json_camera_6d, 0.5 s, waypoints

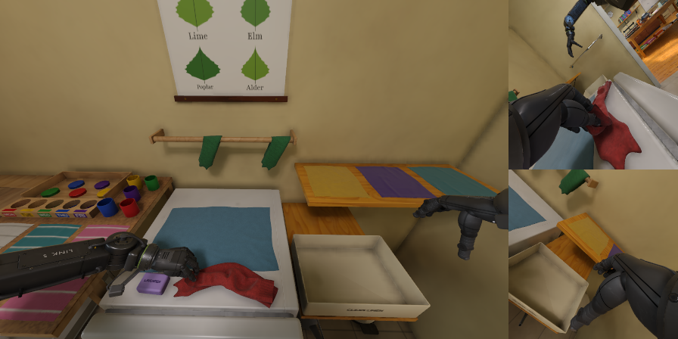R 386 129 354, 0 85 52, 0 -52 85, 81, tips 13 -10 103, 18 89 104, 3 90 105, -11 90 102, -24 88 86. L -177 306 483, 46 75 47, -89 41 22, 0, tips 11 -38 105, 19 -43 106, 2 -44 107, -11 -38 103, -23 -40 92. Base. Head 0 32. Camera 666, 0 -85 -53
{"right": {"position": [0.386, 0.129, 0.354], "rotation": [-1.000, -0.001, 0.000, 0.001, -0.523, 0.852], "gripper": 0.081, "thumb": [0.013, -0.010, 0.103], "index": [0.018, 0.089, 0.104], "middle": [0.003, 0.090, 0.105], "ring": [-0.011, 0.090, 0.102], "little": [-0.024, 0.088, 0.086]}, "left": {"position": [-0.177, 0.306, 0.483], "rotation": [0.021, 0.519, -0.854, -0.886, 0.406, 0.225], "gripper": 0.000, "thumb": [0.011, -0.038, 0.105], "index": [0.019, -0.043, 0.106], "middle": [0.002, -0.044, 0.107], "ring": [-0.011, -0.038, 0.103], "little": [-0.023, -0.040, 0.092]}, "base": [0.000, 0.000, 0.000], "head": [0.001, 0.551]}

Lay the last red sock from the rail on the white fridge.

{"right": {"position": [0.386, 0.130, 0.354], "rotation": [-1.000, -0.003, -0.001, 0.001, -0.523, 0.852], "gripper": 0.081, "thumb": [0.013, -0.010, 0.103], "index": [0.018, 0.089, 0.104], "middle": [0.003, 0.090, 0.105], "ring": [-0.011, 0.090, 0.102], "little": [-0.024, 0.088, 0.086]}, "left": {"position": [-0.122, 0.283, 0.484], "rotation": [0.094, 0.519, -0.850, -0.995, 0.070, -0.068], "gripper": 0.000, "thumb": [0.019, -0.080, 0.077], "index": [0.015, -0.018, 0.093], "middle": [0.004, -0.029, 0.099], "ring": [-0.011, -0.039, 0.103], "little": [-0.023, -0.041, 0.092]}, "base": [0.000, 0.000, 0.000], "head": [0.001, 0.551]}
